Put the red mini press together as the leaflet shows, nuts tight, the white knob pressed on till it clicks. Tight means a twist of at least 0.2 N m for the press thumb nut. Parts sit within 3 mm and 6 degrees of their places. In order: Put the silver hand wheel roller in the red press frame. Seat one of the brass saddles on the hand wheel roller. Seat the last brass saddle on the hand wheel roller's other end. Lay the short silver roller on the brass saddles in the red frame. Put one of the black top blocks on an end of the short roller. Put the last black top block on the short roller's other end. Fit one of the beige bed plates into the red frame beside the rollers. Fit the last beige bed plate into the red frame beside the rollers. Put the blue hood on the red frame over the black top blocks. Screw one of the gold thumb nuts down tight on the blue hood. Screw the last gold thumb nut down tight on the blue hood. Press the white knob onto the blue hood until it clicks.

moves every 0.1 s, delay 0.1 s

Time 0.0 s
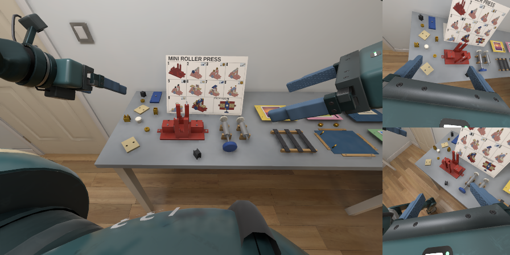C545 R550537306445569548563496578110e626553254 L447547333526568569596488475110e384563275

hold
B501502499
B504506498
B509512496
B513518494
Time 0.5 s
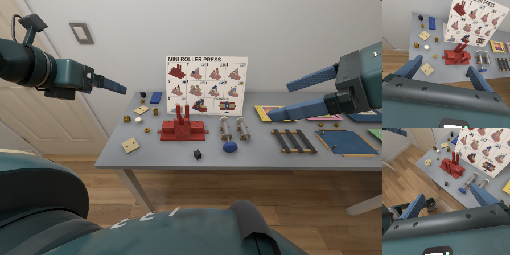C544 R550537307445568548563496578110e626553254 L447547333526568569596488475110e384564275

B516524492
B519528490
B522531489
B523533489
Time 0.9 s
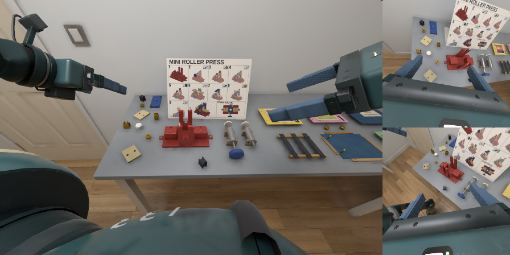C545 R550537307445569548563496578110e628553253 L447547333526568569596488475110e385564273

B524534488
B524534488
B523533488
B522531489
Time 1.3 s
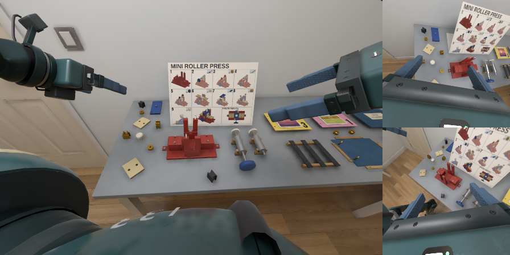C545 R550537306445569548563496578110e628553252 L447547333526568569596488475110e385563272

B520528490
B517524492
B513519493
B509514495
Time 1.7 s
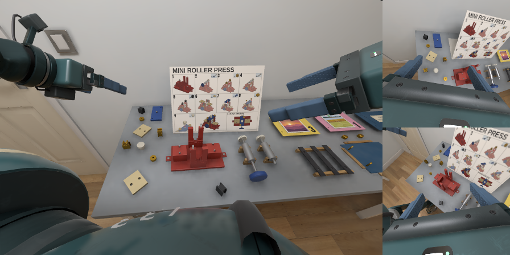C545 R550537306445569547563497578110e627553253 L447547333527568569596488475110e385563273

B505508497
hold
hold
R503509503498503498460 L502503504500498498460
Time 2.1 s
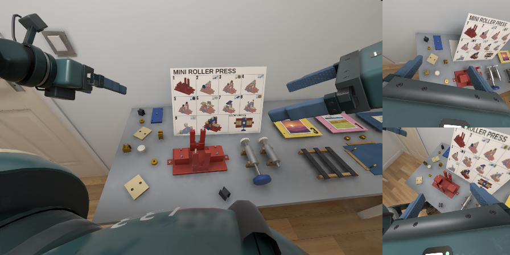C545 R550537306445569547563496578110e626553254 L447547333527568569596488475110e384563275

R505520509495507496460 L504509512501496495460
R509535515491512493460 L507516519502493491460
R513547519488516490460 L511521524503491487460
R515554521486519489463 L516527529505490483460
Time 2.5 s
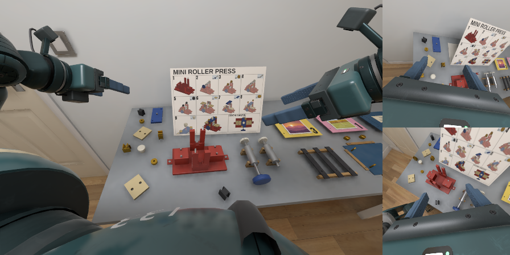C545 R553549311457577547573498569087e626553254 L450552339528563572596478482082e385566274

R515558521484521489500 L521532533507489480500
R515560521483521490500 L527533535509489476500
R515559520482521492500 L531532534512492474500
R514559519482521494500 L535528530515497474500
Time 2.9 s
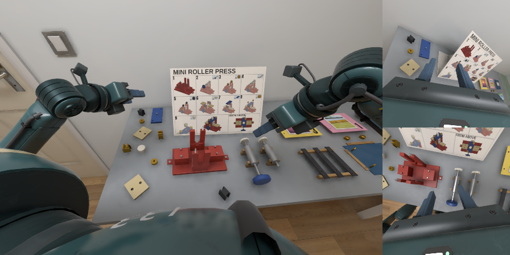C545 R560575321484593534590499543054e622557259 L460565354534545583586449492047e390579270

R512558517482521495500 L536522525517502475500e547555477
R510552514484518496500 L534515520519507478500
R508544511487514497500 L530510515520512481500
R505531507492509499500 L523506510519517485500
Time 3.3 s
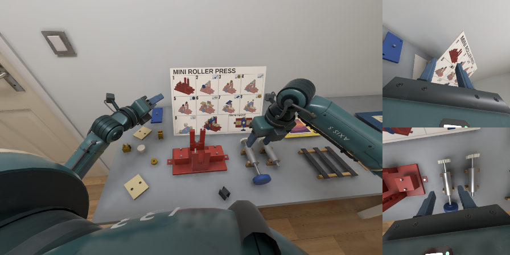C545 R564596327497599514598500518054e614563265 L473573364546513588565428476047e407600262

R502519504496504500500 L515504506517520489500
R500508502499501500500 L506503502514522493500
L500504498510524498500e461434541
L496506494505527503500e473433540
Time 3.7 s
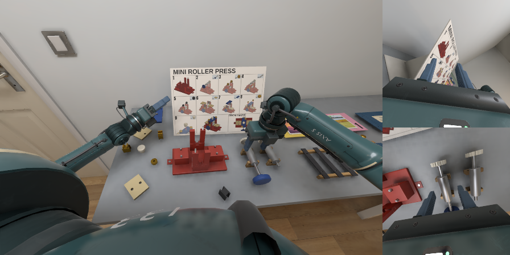C545 R565606329499600506600500509054e611566267 L480575367571481567538430440047e395586270

L494509489501530508500
L492513485495529513500
L492517482489528518500
L493519481485524523500
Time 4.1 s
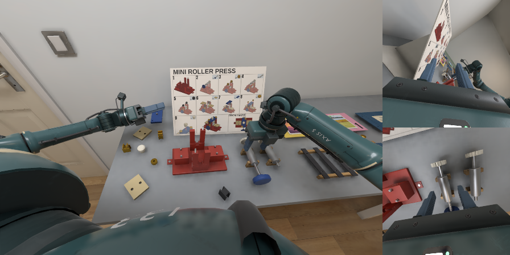C545 R565606329499600506600500510054e611566267 L478579363593490536520433429047e387561284

L495521481483520528500
L496523481482513532500
L496524484483507535500
L495522487486501537500
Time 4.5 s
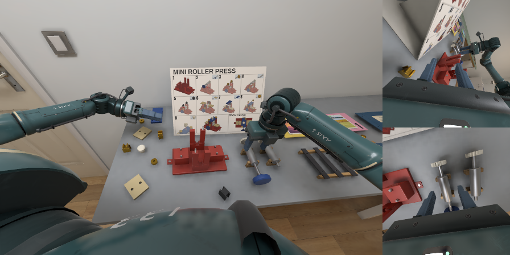C545 R565606329499600506600500510054e611565267 L475589354592539502533426442047e387552289

L494521491489495538500
L492517495495489537500
L491514498501485536500
L491509500506482532500
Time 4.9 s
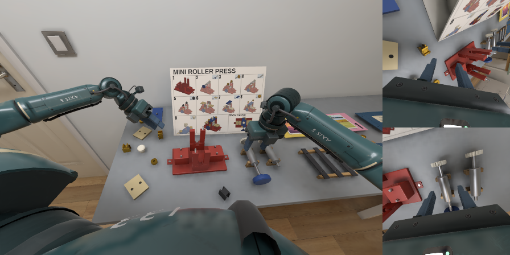C545 R565606329499600506600500510054e611565267 L472598350557582501574449456047e390549294

L490504502510480528500
L491500503512482523500
L493497503512485518500
L496496503510488512500
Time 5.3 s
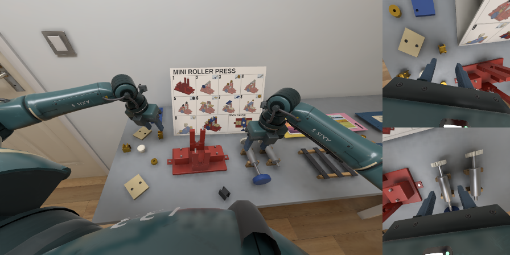C545 R565606329499600506600500510054e611565267 L469600350518595524596488475047e393548299

L497497502507492507500
L498499501504496504500
hold
hold
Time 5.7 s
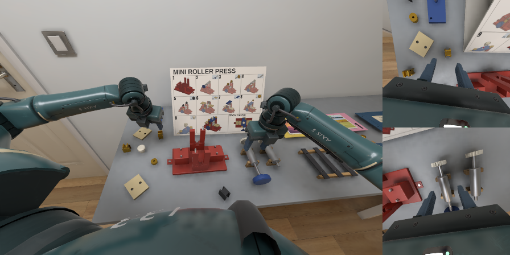C545 R565606329499600506600500510054e611565267 L467599351505594534599500485047e396549302

R499506500500500500492
R498513500
R498519500
R498521500501500500500
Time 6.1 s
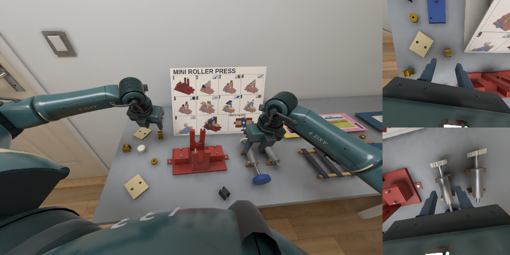C545 R565609329499600506600500510046e610567267 L467599351505594534599500485047e396549302

R498518500
R499512500500500500460
R500506500500500500460
R500502500500500500463
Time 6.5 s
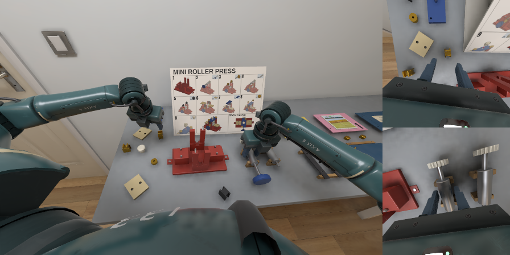C545 R564617329499600506600500510033e610570266 L467599351505594534599500485047e396549302

hold
R500499500
R500496500
R500491500501500500500 L500499500
R497481501502500500500 L500499500
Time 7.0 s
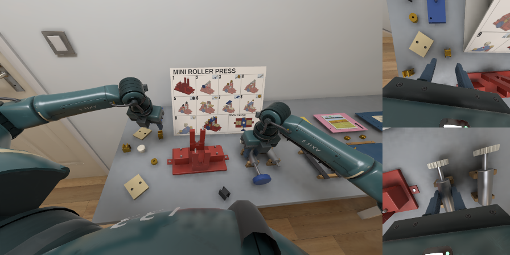C545 R564616329499600506600500510027e610570265 L467599350505594534599500485047e396549301

R491474502504500501500
R481466503508500502500
R471461504511500503500
R461461503511500503500
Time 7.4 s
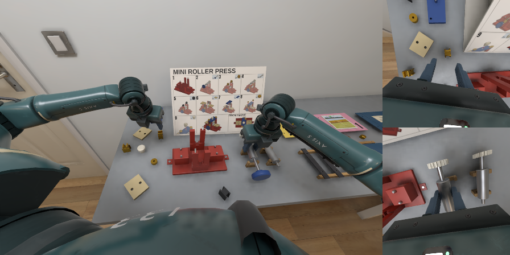C545 R560606330498599514600501509027e610567266 L467599351505594534599500485047e396549302

R454465502509500502500
R449469500503500501500
R447475498496500500500
R446482497490500498500e458470532
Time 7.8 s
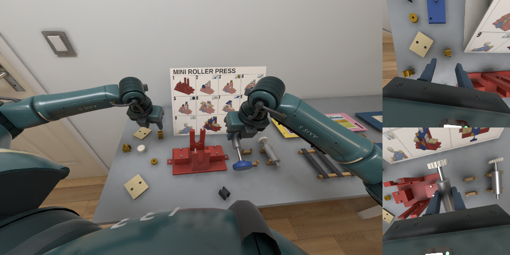C545 R541591331495596527600503510027e602563275 L467599351505594534599500485047e396549302

R447489496486499497500e456459530
R455496497485500497500e457467522
R467503498486500498500e463478514
R481505498491500499500e478487507
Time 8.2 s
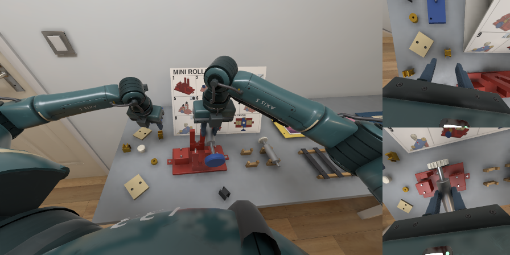C545 R518586329499600509600500509027e582549287 L468599351505594534599500485047e396549302

R492505499496500499500e490492503
R498503500
R499500500
hold
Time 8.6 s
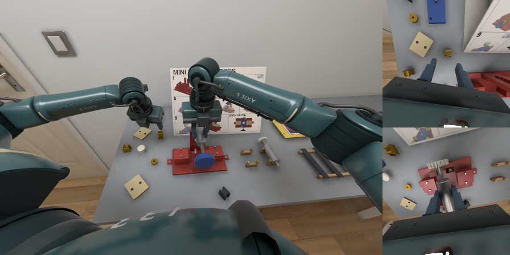C545 R513589329500600501600500509027e576546289 L467599351505594534599500485047e396549302

R500499499499500500500
hold
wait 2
R500503499497500500500
R501509499495500499500
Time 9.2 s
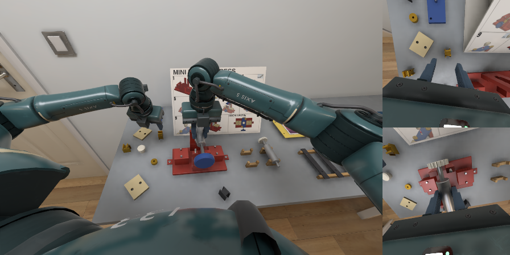C545 R513589329500600500600500509027e576546289 L467599351505594534599500485047e396549302

R501518499495499499500
R500524498
R500527499498500500500
R500528499
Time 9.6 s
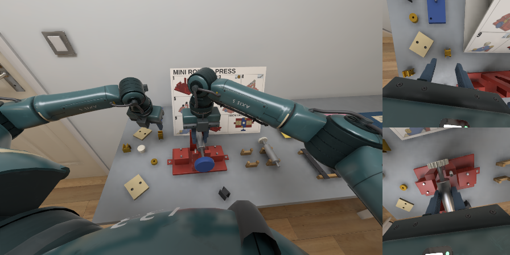C545 R513597328501600495599499510027e574549289 L467599351505594534599500485047e396549302

R500524499
R500517500499500500500
R500510501
R500505501501500500500
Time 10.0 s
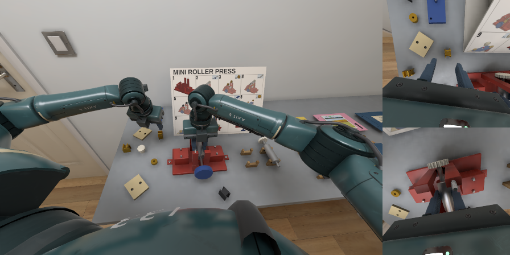C545 R513607328501600494600499510027e574555288 L467599351505594534599500485047e396549302

R500504500503500500500
R500505500503500500500
R500507499
R500507499500500500500
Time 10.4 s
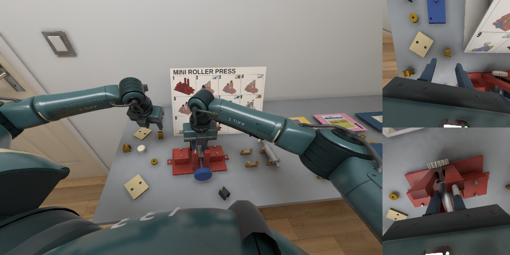C545 R513610329501600497600499510027e574556288 L467599351505594534599500485047e396549302

R500506499
R501505499
R500503499
hold
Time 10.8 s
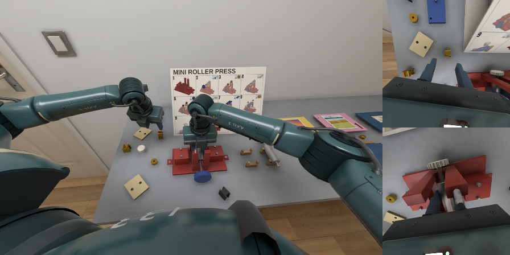C545 R513613329501600498600499510027e575557287 L467599351505594534599500485047e396549302

hold
R500499500
hold
hold
hold
R500500500500500500515
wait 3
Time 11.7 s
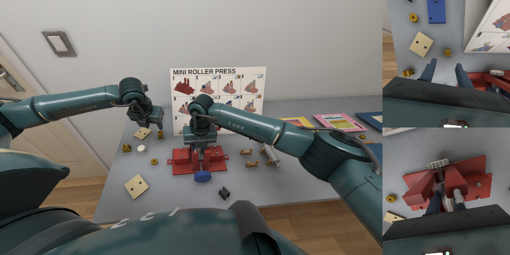C545 R513613329501600498600499510027e575557287 L467599351505594534599500485047e396549302

hold
hold
hold
hold
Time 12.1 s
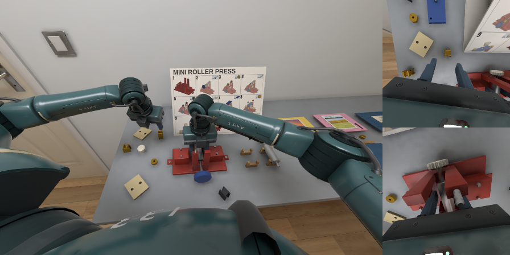C545 R513613329501600498600499510042e575557287 L467599351505594534599500485047e396549302

R500499500 L501500502500498500500
R500495500 L502499506500494500500
R503488500 L502501511500490500500
R510478500502500501500 L503508514500484500500
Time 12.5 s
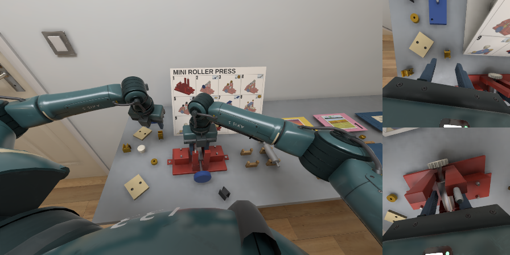C545 R513612329501600498600499510042e575557288 L468599352503594534600500491047e397550303

R520472500503500501500 L504514514501481500500
R533470501504500500500 L504518512501482501500
R544473501505499500512 L502519509500485501500
R552479501506499501500 L501515505500491500500
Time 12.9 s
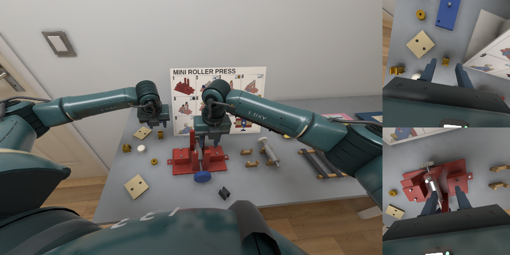C545 R524600329500600504599499510042e584552286 L469605358494594534598501517047e404554308

R556487501507499501500 L500508501
R558494501507500501500 L500504499500499500500
R559500501506500501500
R559505501506499500500
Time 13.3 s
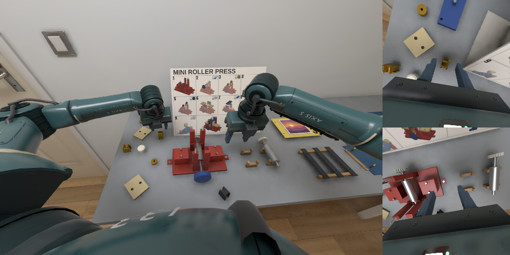C545 R549595330498599514599500511054e606549276 L470609359492594533597500523047e406556309

R558509501507499500500
R556513502507500501500
R552517501506500501500
R543519501505499500500
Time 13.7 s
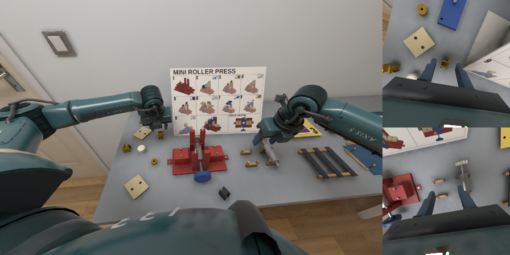C545 R572598330497597523599500512054e622551261 L469609359492594533597500523047e406556309

R532518501504499500500
R519514500502500500500
R508509500
hold
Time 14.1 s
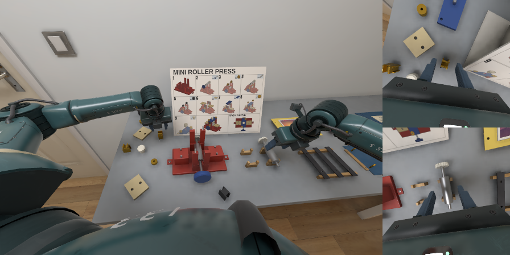C545 R586606330496596529599500513054e628554251 L469609359492594533597500523047e406556309

hold
hold
L500505499501502500492
R500500500 L501512498501504500500
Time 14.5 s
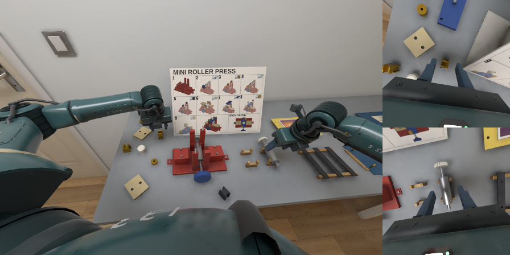C545 R587607331496596529599500512054e628554251 L470609359492594534597500523047e406556309

L500519497500505499500
L500521498500504499500
L500518499
L500512500500501500461
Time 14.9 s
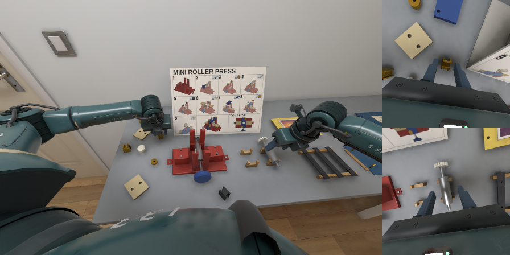C545 R587607331496596529599500513054e628554251 L470617358495594535599499517039e405558308

L500506500
hold
hold
L500499500
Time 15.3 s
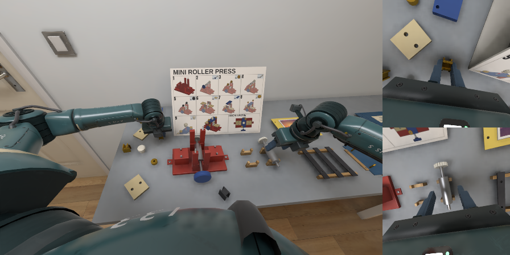C545 R587607331496596528599500512054e628554251 L470619358495594535599499516020e405559307

L500494500
L501486500500502500500
L504474499500508500500
L508463498499516499500
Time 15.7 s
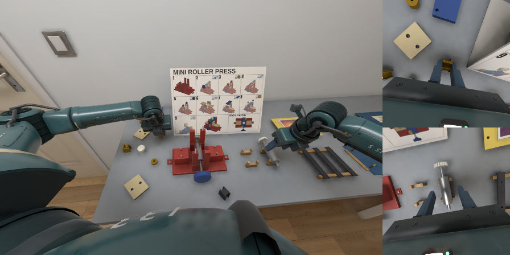C545 R587607330496596528599500512054e628554250 L470615358496594535599500513020e405558307

L514455496498527498500
L520450493497535497500e494479500
L526451491496539497500e501480505
L531453489496542498500
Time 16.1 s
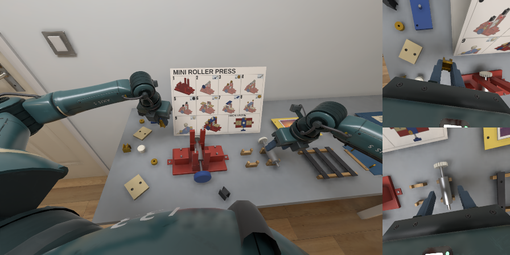C545 R587607331496596528599500512054e628554251 L477595355513594530595496470020e402551307

L537459486496543498500
L542467483496543499500
L547478480496542500500
L549489480496541500500
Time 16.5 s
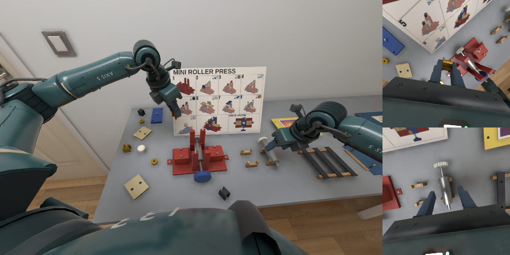C545 R587607330496596528599500512054e628554251 L494578349529595510558491419020e410546314

L543501482496536501500
L533510485497528501500
L520511491499517500500
L509509496499508500500
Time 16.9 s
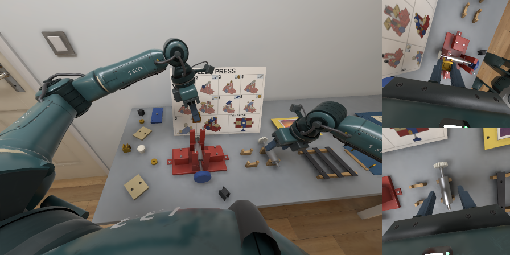C545 R587607330496596528599500512054e628554251 L511579341528596491513487402020e426547322

L502505499
L500502500
hold
L500500500
hold
